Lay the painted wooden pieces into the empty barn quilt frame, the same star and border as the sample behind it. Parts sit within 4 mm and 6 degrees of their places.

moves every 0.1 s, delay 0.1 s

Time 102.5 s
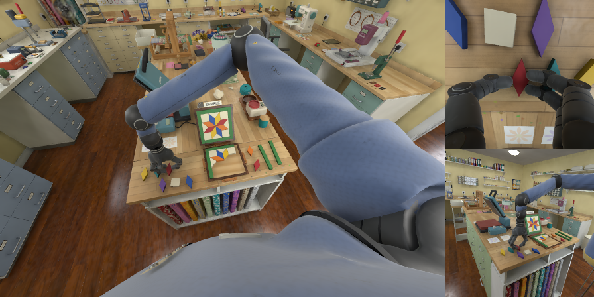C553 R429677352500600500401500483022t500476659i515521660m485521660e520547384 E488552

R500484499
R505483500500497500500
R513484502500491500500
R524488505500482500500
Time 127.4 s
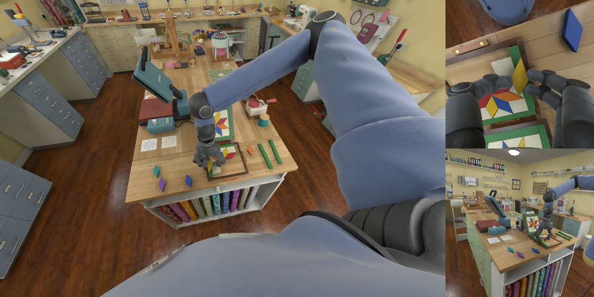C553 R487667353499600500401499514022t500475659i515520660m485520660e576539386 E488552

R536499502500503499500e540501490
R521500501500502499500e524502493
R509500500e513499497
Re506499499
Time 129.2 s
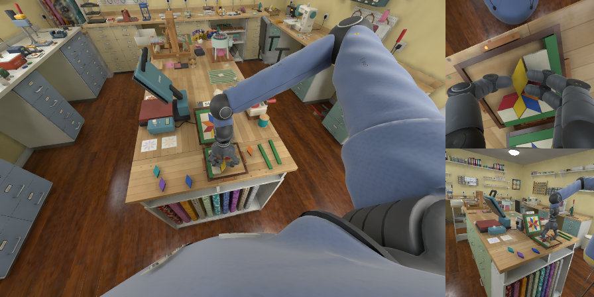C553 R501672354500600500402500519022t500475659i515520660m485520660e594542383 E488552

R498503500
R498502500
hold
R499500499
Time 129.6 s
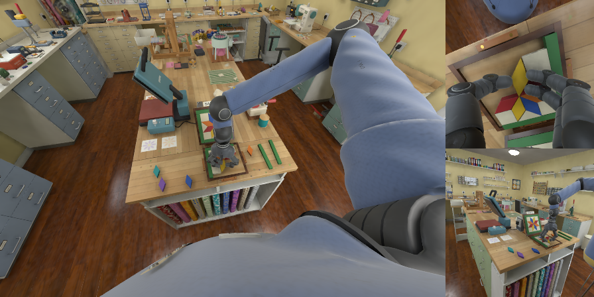C553 R501674355500600500402500519022t500475659i515520660m485520660e594543383 E488552

hold
hold
hold
Rt500502499i500498499m500499499
R499498499t500499500i500499500m500499500
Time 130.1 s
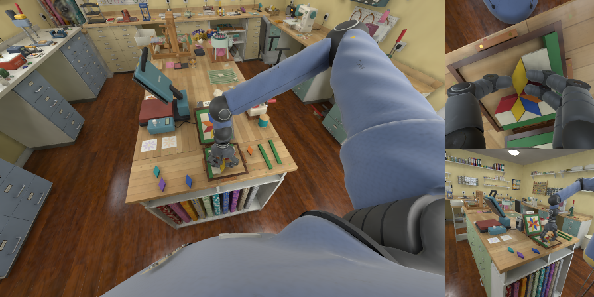C553 R501674355500600500402500519022t500475659i515520660m485520660e594544383 E488552

Rt500498500i500502500m500502500
R499498498t500497500i500503500m500503500
R499497498i500505500m500505500
R499495499t500499500
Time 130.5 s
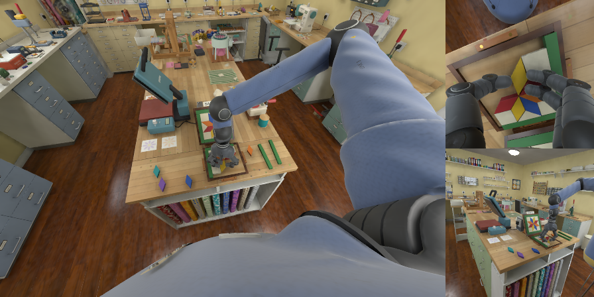C553 R501674355500600500402500519024t500474659i515521660m485520660e594543383 E488552

R499490499t500501500
R497487498500499500500
R488487493500496500500
R477490488500492500500e474493505
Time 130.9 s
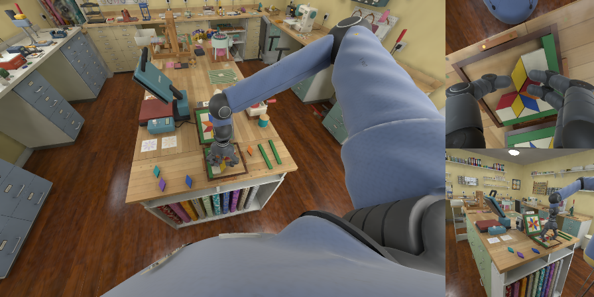C553 R500670355500600500402500519029t500473659i515525661m485525660e594541383 E488552

R463494481500487499500e457496510
R452498475500483499500e443500511
R446501472500480500500e434503508
R446502471500480500500
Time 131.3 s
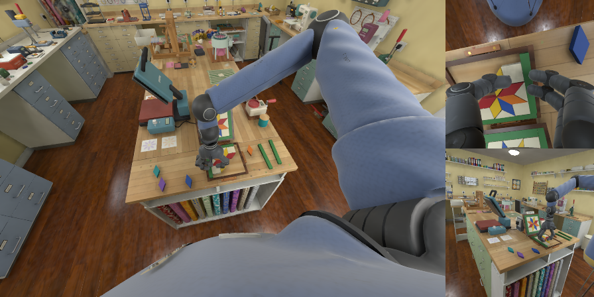C553 R485667347500600500400500500028t500474659i515525661m485525660e574539387 E488552

R449500472500481500500
R455500475500483501500
R467500482500488501500e465503498
R480500489500492501500e477500497
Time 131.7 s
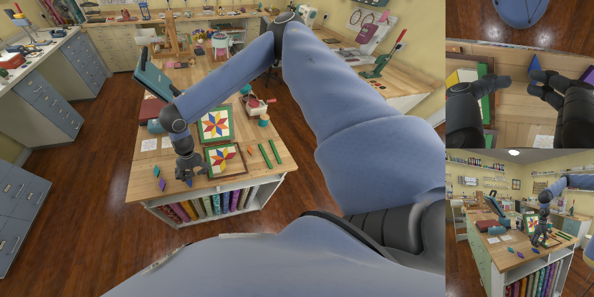C553 R463668336501600500404501471028t500474659i515525661m485525660e546540388 E488552

R490500495
hold
R500499498500500500500
hold
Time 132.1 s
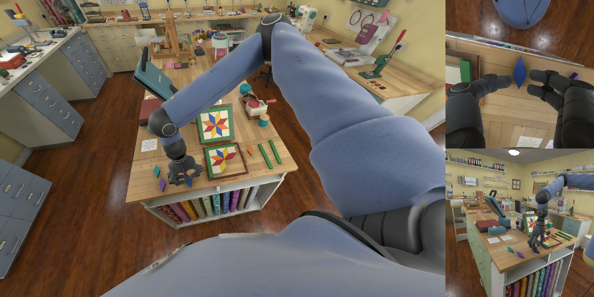C553 R458669333500600500406500465028t500474659i515525661m485525660e540541387 E488552

R499500499
R499504499
R499508500
R499512500
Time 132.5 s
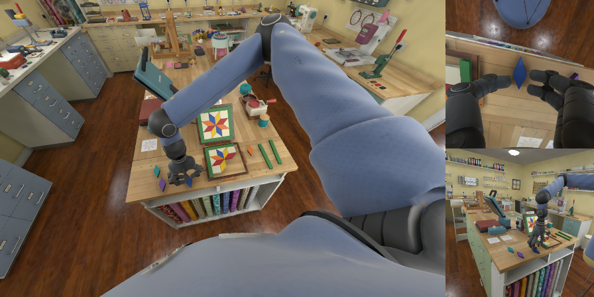C553 R458669333500600500406500465028t500474659i515525661m485525660e539541387 E488552

R500514499501499500500
R499510499
R499506499
hold
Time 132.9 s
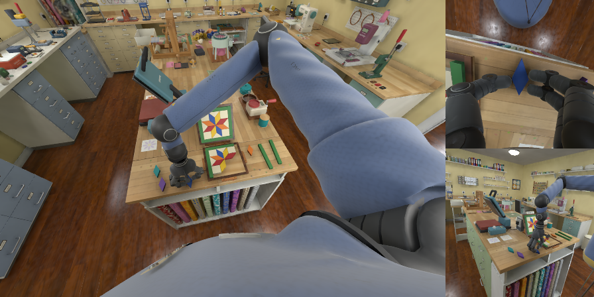C553 R458675334500600501407500464028t500474659i515525661m485525660e538545387 E488552

hold
R499499499
hold
Rt500505500i500495500m500496500
Rt500506500i500494500m500495500
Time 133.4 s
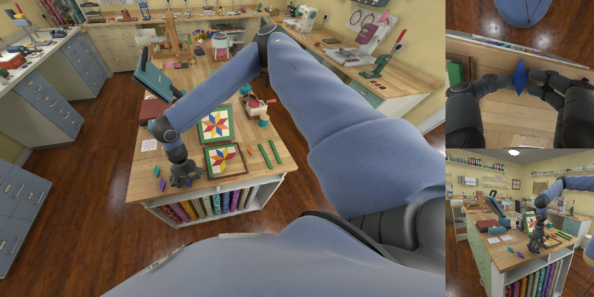C553 R458676334500600501407500464028t500474659i515525661m485525660e538546387 E488552

Rm500495500
Rt500500499i500498500m500498500
R500500499i500498498m500499499
Rt500502497i500497497m500498498
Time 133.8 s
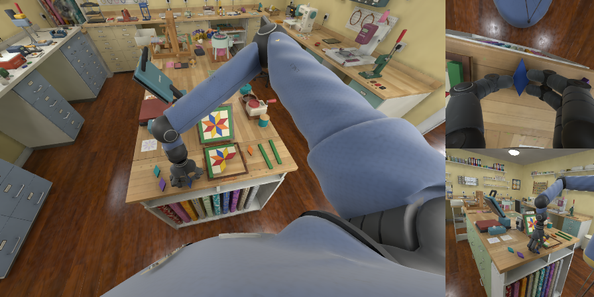C553 R458676334500600501407500464022t500477659i515521661m485522661e538546387 E488552

R499499499i500498498
R499496499t500504499i500497499m500498499
R499492499
R500487499
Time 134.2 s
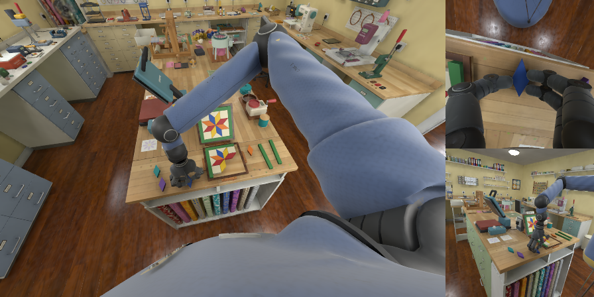C553 R458675334500600501407500464022t500476659i515521660m485522660e539546387 E488552

R501484499
R508483503500499500500
R517485507500498500500e524485501
R531491513500496500500
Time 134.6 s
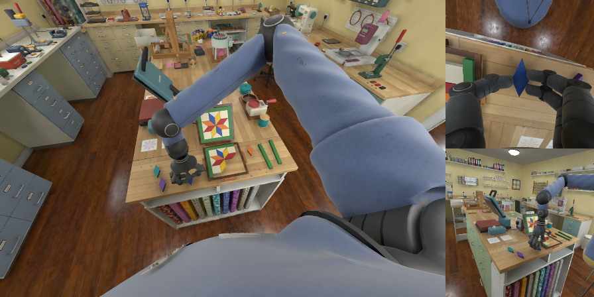C553 R461669335500600501407500463022t500477659i515521660m485522660e542541387 E488552

R543496518500494500500
R550499521499494500500
R552501522499494499500e565495496
R552501523500493499500e564494492
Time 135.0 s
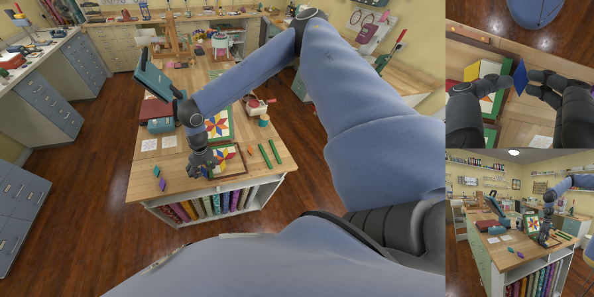C553 R480667343499600500411499455022t500477659i515521660m485522660e564538387 E488552

R551500523500493499500e567496489
R548500521500494499500e564499487
R542500518500495499500e553499486
R530501512500496499500e538498489
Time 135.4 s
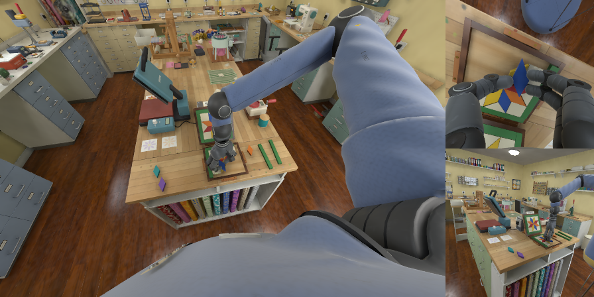C553 R502668353500600500416499446022t500477659i515521660m485522660e592536383 E488552

R517499507501497500500e524499492
R507499503e511502495
hold
hold
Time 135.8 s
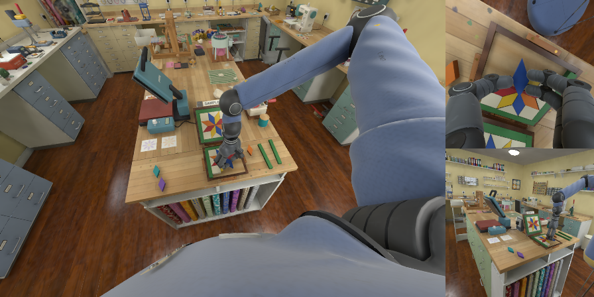C553 R509668356500600500418500443022t500477659i515521660m485522660e603535379 E488552

R499497499500500499500
hold
hold
R499501499
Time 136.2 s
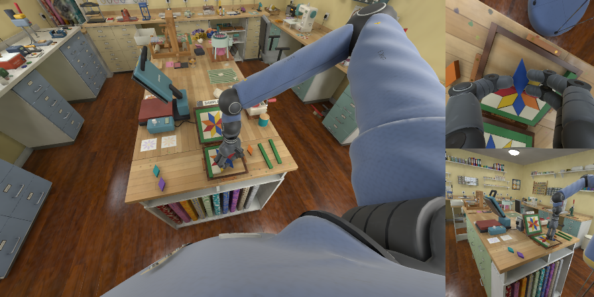C553 R509667356500600500418500443022t500477659i515521660m485522660e602534379 E488552

R499504499
R499506499501499500500
R499507499
R499506499500499500500
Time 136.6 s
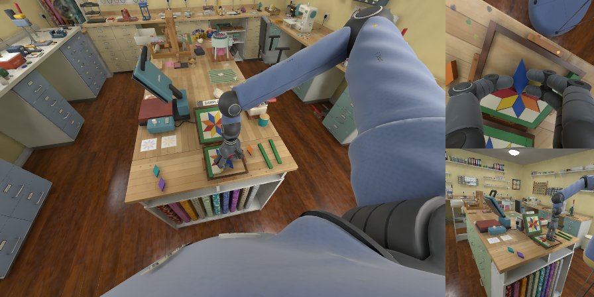C553 R509669356500600500418501443022t500477659i515521660m485522660e602536380 E488552

R498504499
R498503499
R498502499
R498500499
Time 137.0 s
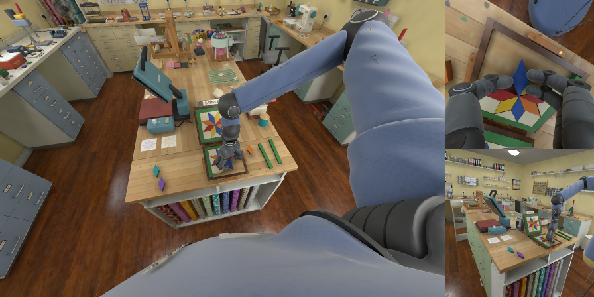C553 R509672356500600500419500442022t500477659i515521660m485522660e601538380 E488552

R498499499
hold
R499499499
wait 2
Rt500502499i500499500m500499500
R499498499t500500499i500499500m500499500
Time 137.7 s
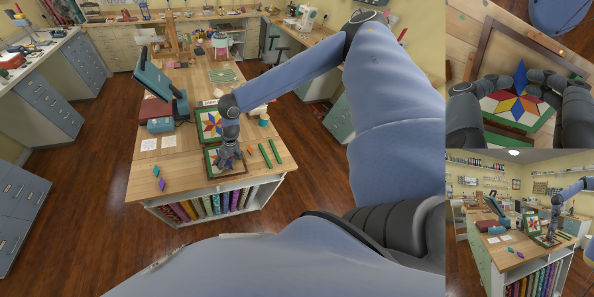C553 R509673357500600500419500442022t500477659i515521660m485522660e601538380 E488552

Rt500498500i500502500m500502500
Rt500497500i500503500m500503500
R500497498t500496501i500504500m500504500
R500495499t500498500
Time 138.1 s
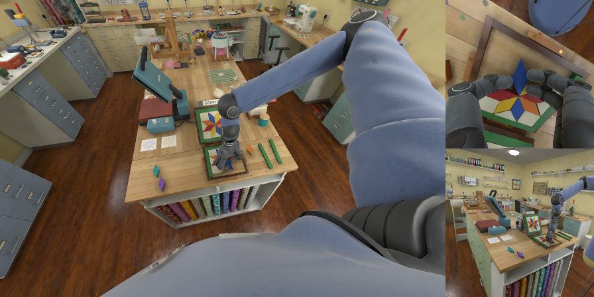C553 R509672357500600500419500442025t500475659i515523661m485523660e601538380 E488552

R499491499m500501500
R500488500
R506488504500503500500
R514490510500507500500e522492491
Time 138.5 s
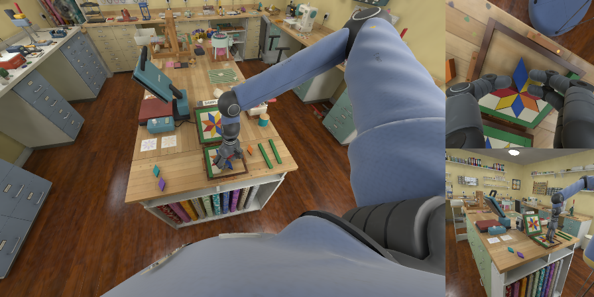C553 R509669357500600500419500442029t500473659i515525661m485525660e602536380 E488552

R525493519500512500500e533494486
R534497527500517500500e543499481
R540500531500520500500e549504477
R542501533500521500500e546505476
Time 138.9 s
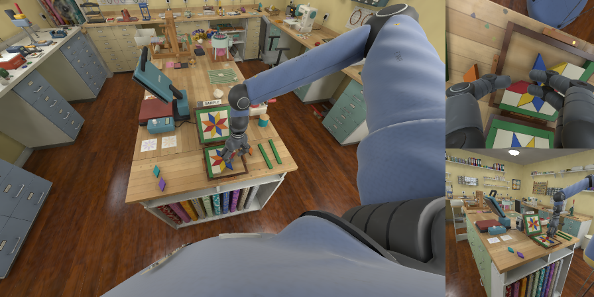C553 R519667365500600500410500457029t500473659i515525661m485525660e615534374 E488552

R540501532500520500500e541504477
R534500528500517500500
R523500519501512499500
R514500511501507499500
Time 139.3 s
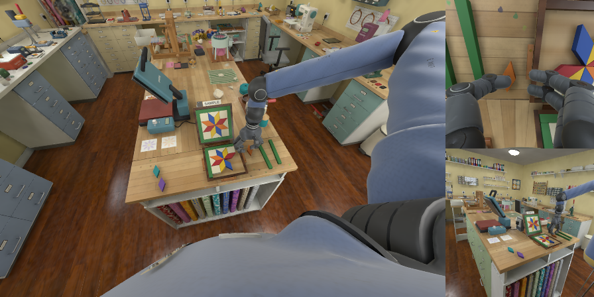C553 R535668378499600499401499483029t500473659i515525661m485525660e632536364 E488552

R505499504
R501498500500501500500
hold
hold
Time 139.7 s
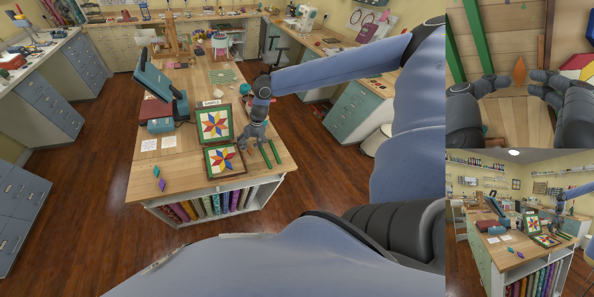C553 R541669382499600499400499492029t500473659i515525661m485525660e636537362 E488552

R499503499501500499500
R499508498
R500513498
R500514498
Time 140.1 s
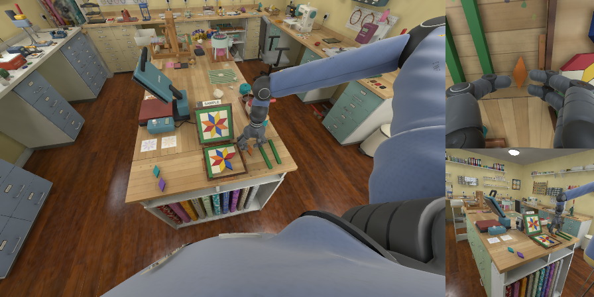C553 R541670382500600500400500493029t500473659i515525661m485525660e635538363 E488552

R500511499
R499505499e501501500
R499501498e502501499
Re501503499
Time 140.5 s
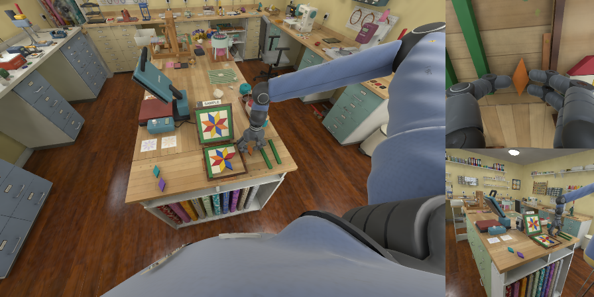C553 R541676382500600500400500493029t500473659i515525661m485525660e634540363 E488552

hold
R500499499
Rt500505500i500495500m500496500
Rt500506500i500494500m500495500
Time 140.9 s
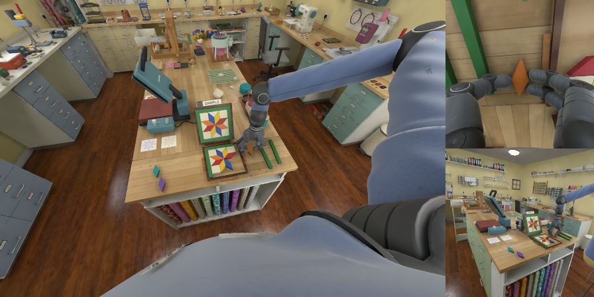C553 R541676382500600500400500493029t500473659i515525661m485525660e634540363 E488552

Rm500495500
Rt500499500m500495500
Rt500499499i500498498m500499499
R499499499t500502498i500497498m500498499
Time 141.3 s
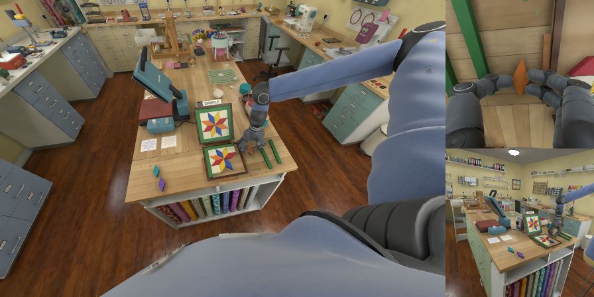C553 R541676382500600500400500493022t500477659i515522661m485522661e634540363 E488552

hold
R499495499t500504498i500497499m500498499
R499491499
R499485498500499500500
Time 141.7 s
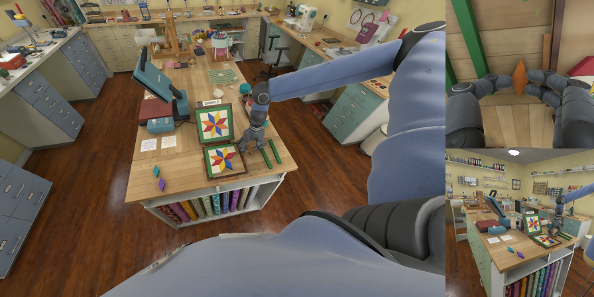C553 R541675382500600500400500493022t500476659i515521660m485521660e634540363 E488552

R498481498500497500500
R493482495500492500500e498489500
R487486490500484500500e492490504
R481491486500475500500e486494508
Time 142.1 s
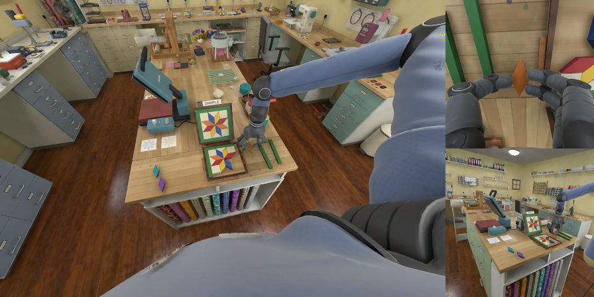C553 R540669382500600500401500489022t500476659i515521661m485521660e635536363 E488552

R476497483500468500500e482497511
R474500481500465500500e478498513
R474500480500464500500e477499513
R474500480500463500500e476499513
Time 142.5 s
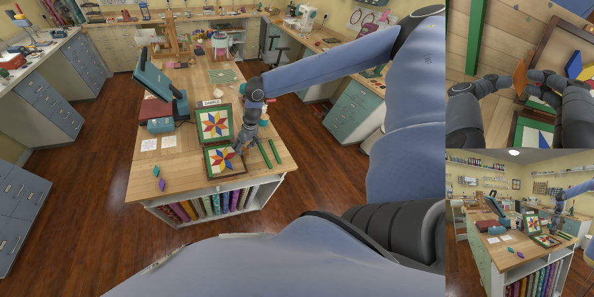C553 R530667375500600500417500444022t500476659i515521661m485521660e626533368 E488553

R474501480500464500500e475499513
R475500481500466500500e476499512
R477500483500470500500e476500511
R484500487500478500500
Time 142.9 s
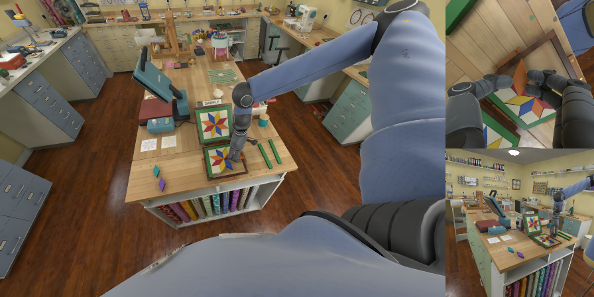C553 R521668367500600500454500411022t500476659i515521661m485521660e613532374 E488552

R490499492500486500500
R495499496500494501500
hold
R499498499500500500500
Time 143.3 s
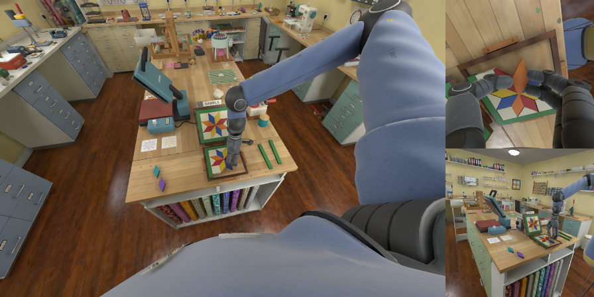C553 R515669363500600500482500402022t500476659i515521661m485521660e608532377 E488552

R499498499
R499499499
R499501499
R499503499
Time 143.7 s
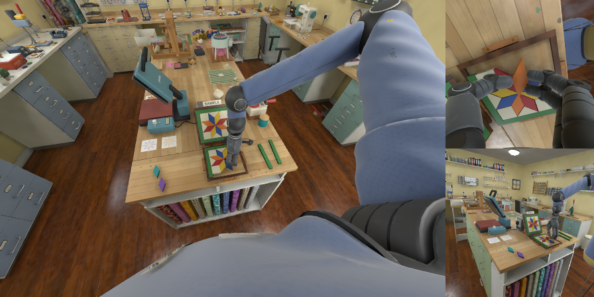C553 R514668363500600500482500402022t500476659i515521661m485521660e608532377 E488552

R499506499
R498507499
R498506499501500500500
R497505499
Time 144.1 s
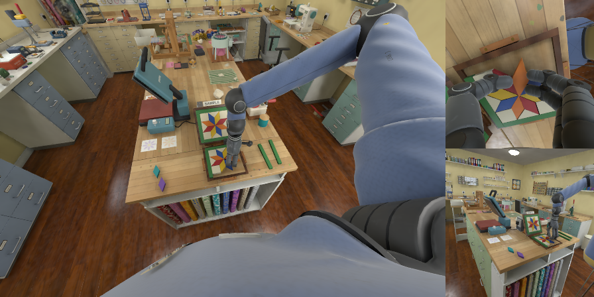C553 R514671363500600500482500402022t500476659i515521661m485521660e607534377 E488552

R496503499
R496501499
R497500499
hold
